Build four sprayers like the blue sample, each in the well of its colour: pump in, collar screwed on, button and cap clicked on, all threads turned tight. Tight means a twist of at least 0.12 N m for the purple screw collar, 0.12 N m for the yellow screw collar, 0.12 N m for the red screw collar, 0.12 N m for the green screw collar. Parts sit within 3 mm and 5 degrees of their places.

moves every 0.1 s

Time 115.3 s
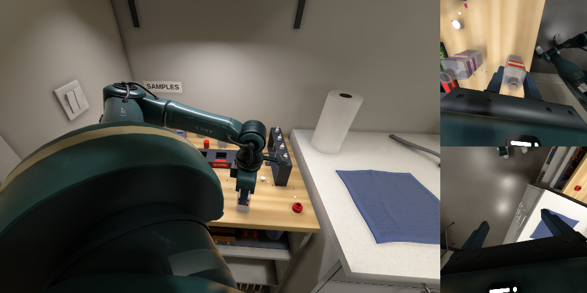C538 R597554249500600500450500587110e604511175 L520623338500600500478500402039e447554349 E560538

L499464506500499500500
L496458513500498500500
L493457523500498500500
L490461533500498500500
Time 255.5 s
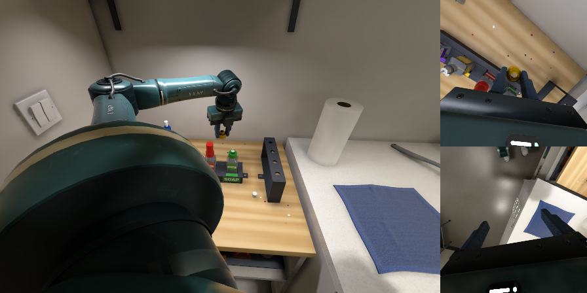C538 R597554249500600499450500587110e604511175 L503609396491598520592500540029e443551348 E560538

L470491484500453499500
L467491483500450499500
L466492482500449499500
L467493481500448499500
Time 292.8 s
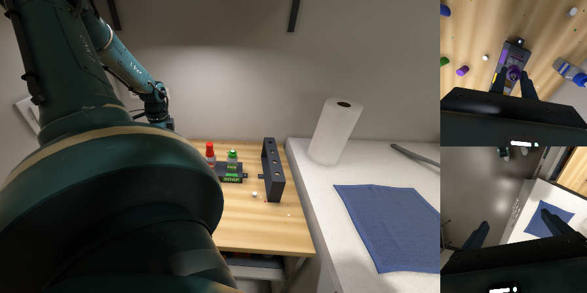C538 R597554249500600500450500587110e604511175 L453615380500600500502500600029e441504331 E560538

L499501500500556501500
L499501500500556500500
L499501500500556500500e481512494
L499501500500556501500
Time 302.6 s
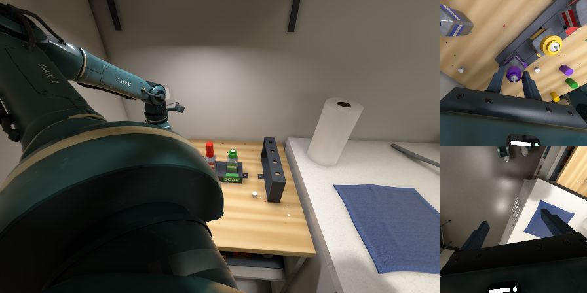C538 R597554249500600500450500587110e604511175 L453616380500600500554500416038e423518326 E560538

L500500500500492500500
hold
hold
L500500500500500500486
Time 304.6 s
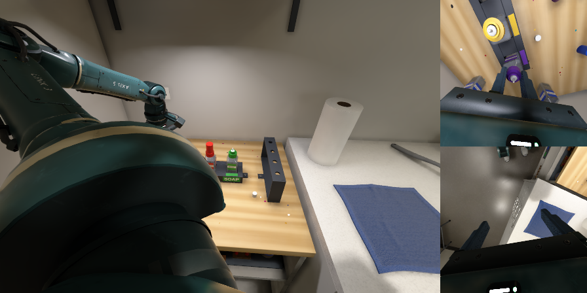C538 R597554249500600500450500587110e604511175 L453616380501600500431500428028e420523324 E560538

L499501499500556501500
L499501499500549501500
L498501499499542501500e497507500
L499501500499531501500
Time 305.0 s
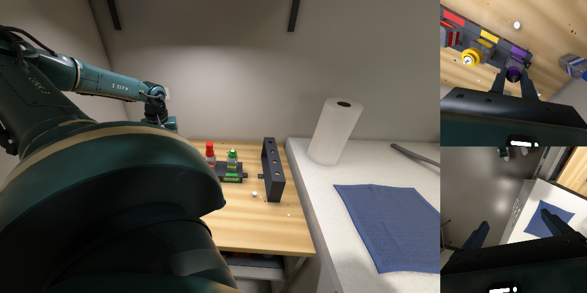C538 R597554249500600500450500587110e604511175 L454616380501600500400501491030e418525323 E560538

L499501500499520501500
L499501499500510501500
hold
hold
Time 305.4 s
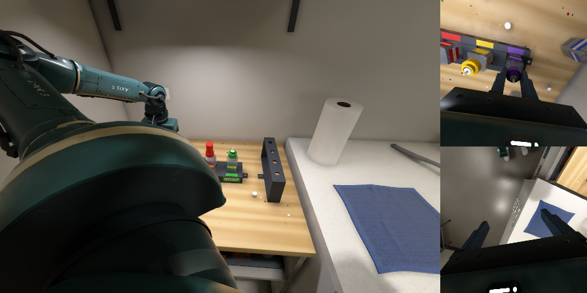C538 R597555249500600500450500587110e604511175 L454616380500600501400500510029e418526323 E560538

hold
L499501500499500500490
hold
hold
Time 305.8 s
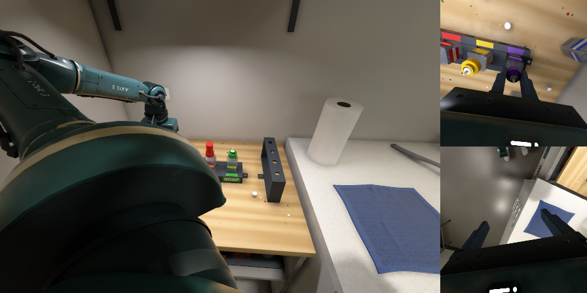C538 R597555249500600500450500587110e604511175 L453616380501600500400501510028e418526323 E560538

hold
L499501499500501501500
L499501499500503501500
L499501500500504500500
L499501500500505500500
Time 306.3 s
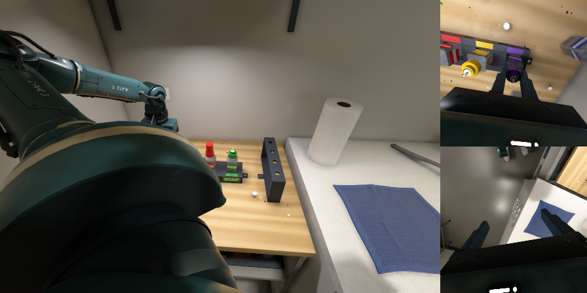C538 R597555249500600500450500587110e604511175 L453616380500600500401500513028e418526323 E560538

hold
hold
L500500500500500500500
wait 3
L500500500500500500513
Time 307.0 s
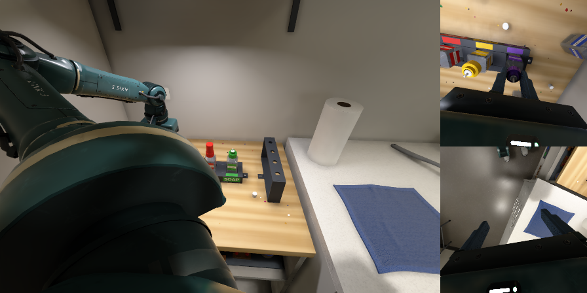C538 R597554249500600500450500587110e604511175 L454616380501600500401501516028e418526323 E560538

hold
hold
hold
L500499500
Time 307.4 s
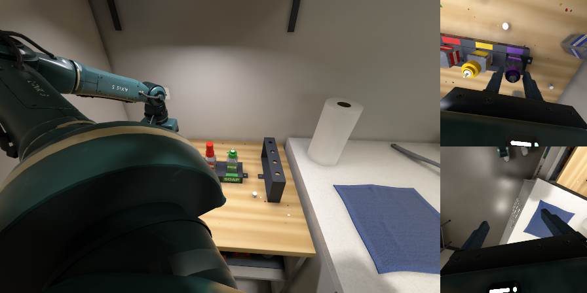C538 R597554249500600500450500587110e604511175 L454616380501600500401501516041e418526323 E560538

L500491500500501500500
L499480500
L497467501500497501500
L493458503499493501489
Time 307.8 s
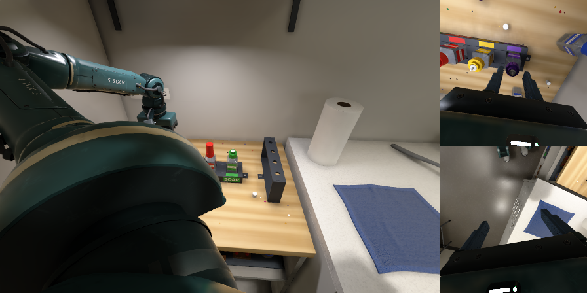C538 R597554249500600500450500587110e604511175 L453608380500600500401500515041e417524320 E560538

L481466512499478500500
L467482521500461499500
L459502526500452500500e503504506
L457517527500451500500
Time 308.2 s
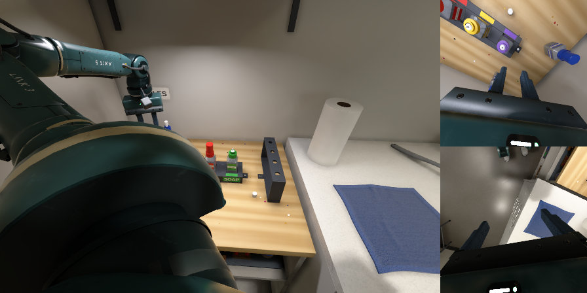C538 R597554249500600500450500587110e604511175 L443599387500600500403500475030e417522320 E560538

L460527526500453500500
L462532524501456501500
L465536522501459501500
L467539521501462500500
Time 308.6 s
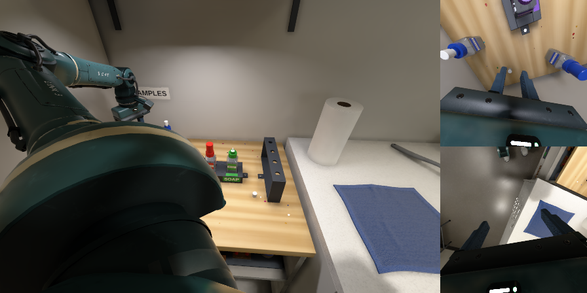C538 R597554249500600500450500587110e604511175 L424612398500600500447500415030e421529329 E560538

L472538518500468500500
L479535514500476500500
L488527509501485501500
L494519505501493501500
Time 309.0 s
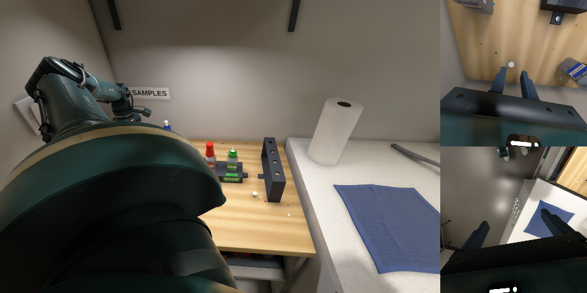C538 R597554249500600500450500587110e604511175 L415627404501600500482500402030e428540337 E560538

L498510502
hold
hold
L500500499500500500500
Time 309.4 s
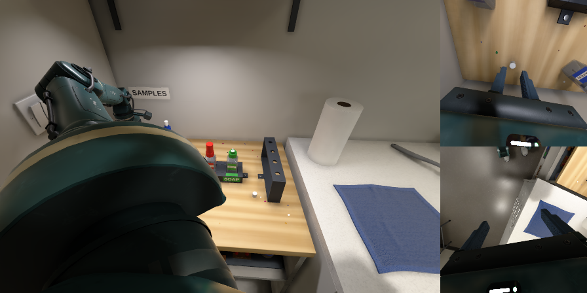C538 R597554249500600500450500587110e604511175 L415629405500600500483500401030e429541339 E560538

hold
hold
hold
L500509502
L501518503
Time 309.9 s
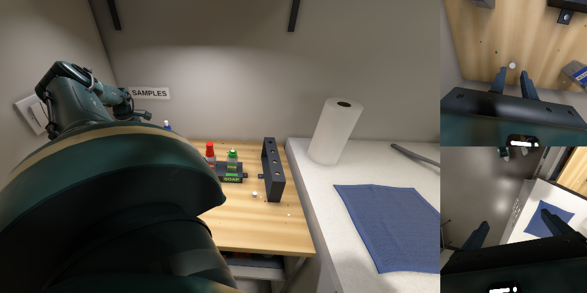C538 R597554249500600500450500587110e604511175 L414630405500600500484500401030e430542339 E560538

L502523502
L501521501
L500516501
L500510500
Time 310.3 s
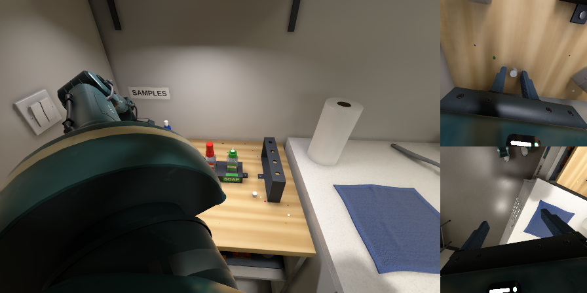C538 R597554249500600500450500587110e604511175 L415639405500600500484500401030e434547343 E560538

L500505500
hold
hold
L500500500500500500470
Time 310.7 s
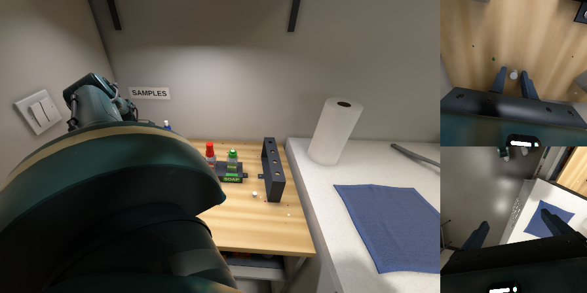C538 R597554249500600500450500587110e604511175 L415640405500600500483500401030e435548343 E560538

hold
hold
hold
hold
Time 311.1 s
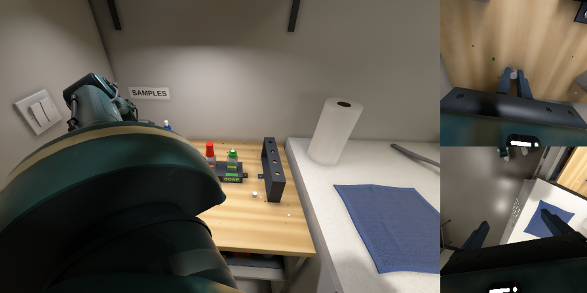C538 R597554249500600500450500587110e604511175 L415640405500600500483500401014e435548343 E560538

hold
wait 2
L500490499
L500480498500499500500
L504470495500495500500
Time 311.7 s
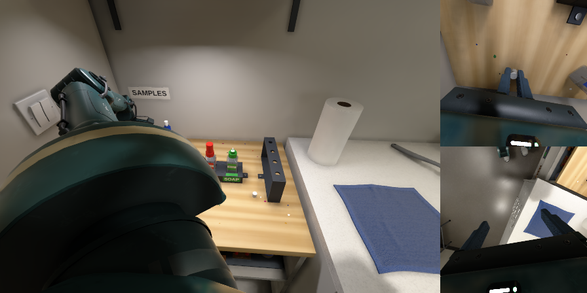C538 R597554249500600500450500587110e604511175 L415635405500600500485500401014e432545341 E560538

L510465492500490500500
L518463489500485500500e480471479
L525464485500480500500e482471478
L530468482500475500500
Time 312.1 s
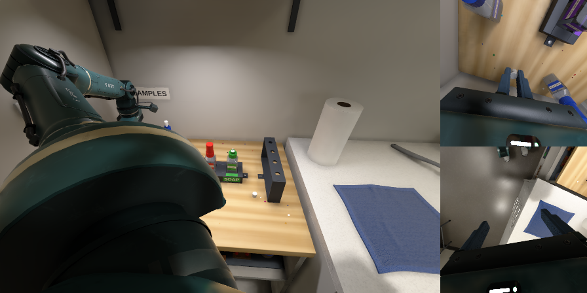C538 R597554249500600500450500587110e604511175 L424619400499600501509501400014e424533332 E560538

L532472479500473500500
L534477478500471499500
L535479478500470499500
L536482477499469499500
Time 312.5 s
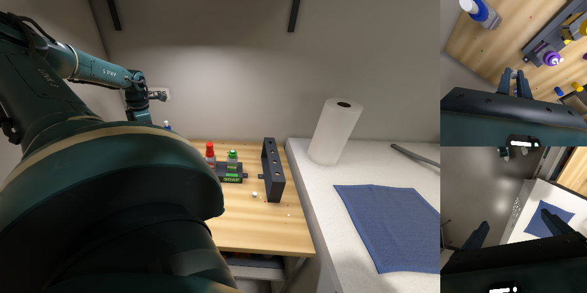C538 R597555249500600499450500587110e604511175 L438609390499600501550501413014e422521325 E560538

L536484476499469499500
L533488478500471499500
L528492482500476499500
L520497488500483499500
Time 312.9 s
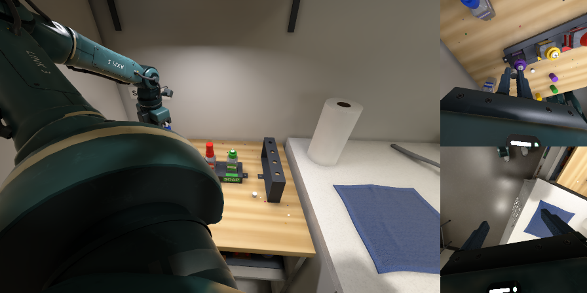C538 R597555249500600500450500587110e604511175 L451605381500600500579500438014e424512322 E560538

L512500493500489500500
L505501497
L502501499
hold
hold
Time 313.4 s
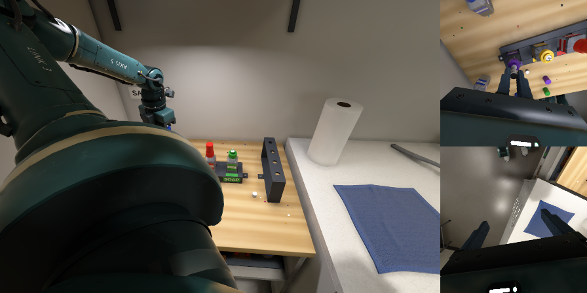C538 R597555249500600500450500587110e604511175 L453605380500600500583500444014e426510322 E560538

hold
L501503500
L501506500
L501508500
L500508500
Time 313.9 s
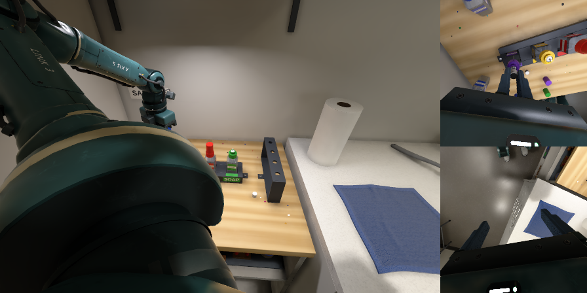C538 R597555249500600500450500587110e604511175 L454607380500600500582500443014e426511323 E560538

L500507501
L500505501
hold
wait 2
L500505500
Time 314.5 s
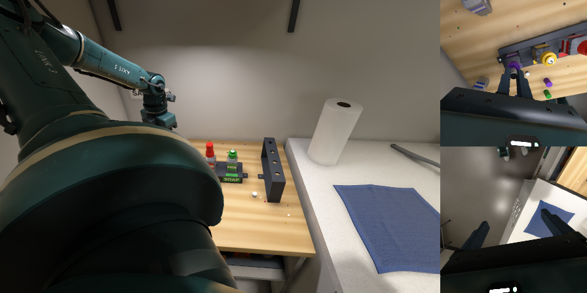C538 R597555249500600500450500587110e604511175 L454609380500600500583500444014e426512324 E560538

L500507500
L500509500
L500512500
L500514500499500500500
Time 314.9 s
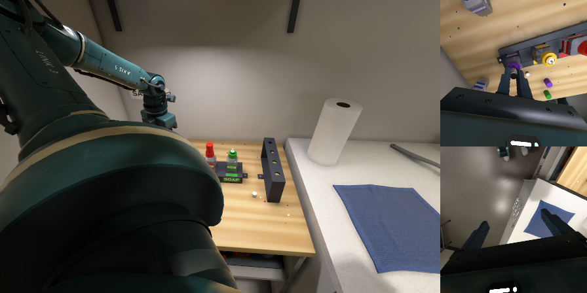C538 R597555249500600500450500587110e604511176 L454609381500600501583501444014e426512325 E560538

L500516500
hold
hold
hold
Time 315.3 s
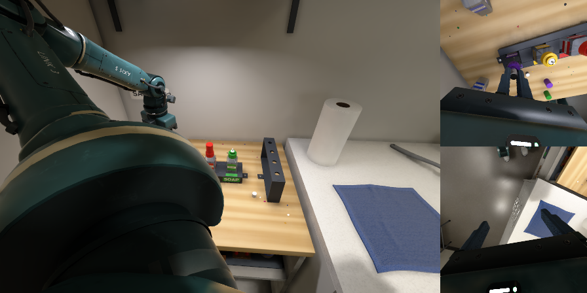C538 R597555249500600500450500587110e604511176 L454610381500600501583501444014e426512326 E560538

L500507500e498505501
L500502500499500500513
L500500500
hold
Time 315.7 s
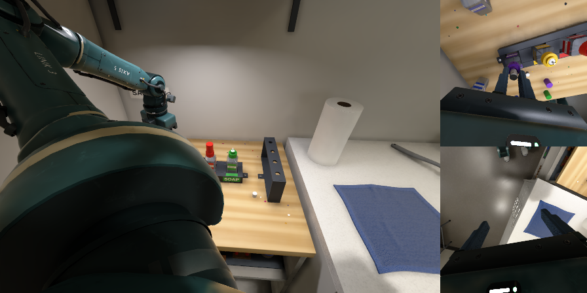C538 R597554249500600499450500587110e604511175 L454610380500600500583500444026e426512324 E560538

hold
L500498500
L500490500
L503481499500501500500
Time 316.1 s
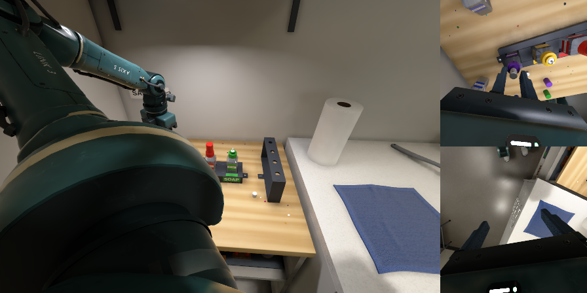C538 R597554249500600500450500587110e604511175 L454608380500600500583500444027e426512323 E560538

L516478494500504500500
L530482489500508500503
L540490485500510500500
L544498483500511500500
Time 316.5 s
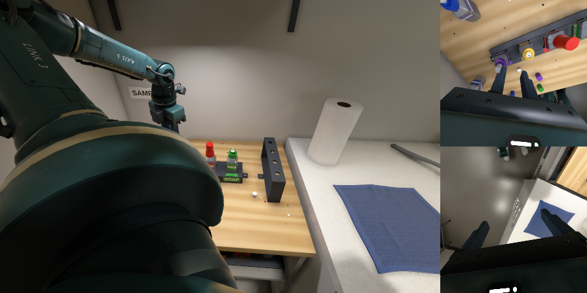C538 R597554249500600500450500587110e604511175 L465600376500600501577501436030e427508322 E560538

L546503482499512500500
L546506483499512500500
L546508484500512500500
L546510483500511499500e511518522
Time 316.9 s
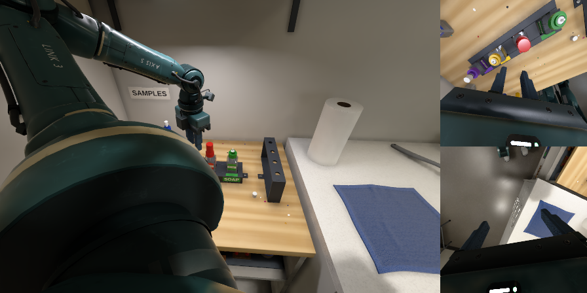C538 R597554249500600500450500587110e604511175 L484602368499600500564501423030e432511329 E560538

L545512483500511499500
L545513483500512500500
L545515483500512500500
L544517483500511500500
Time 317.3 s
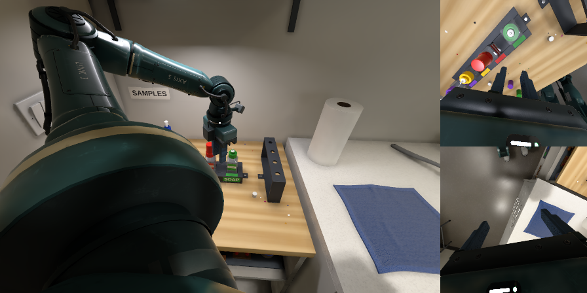C538 R597554249500600500450500587110e604511175 L504608361500600500550500413030e438523340 E560538

L541519484500510500500
L539520485499510500500
L538523486499510499500e524593510
L538526486500509499500e532575503
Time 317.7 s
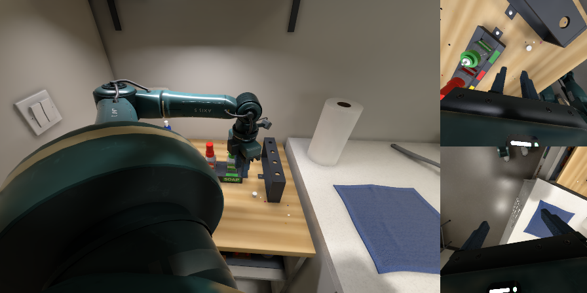C538 R597554249500600500450500587110e604511175 L520616355500600499537499407030e446558348 E560538

L534527487501508500500e532552500
L524528489500506500500
L513523494500504500500
L506516498
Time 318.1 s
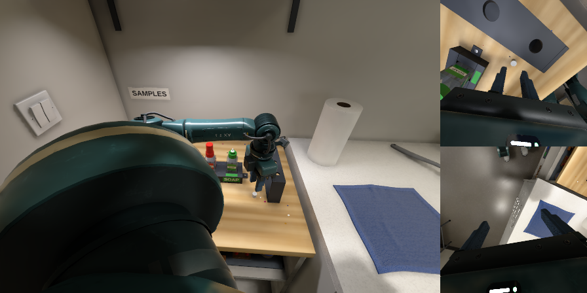C538 R597555249500600500450500587110e604511175 L531627350500600500528500404030e456575348 E560538

L502509499500501500500
hold
hold
hold
hold
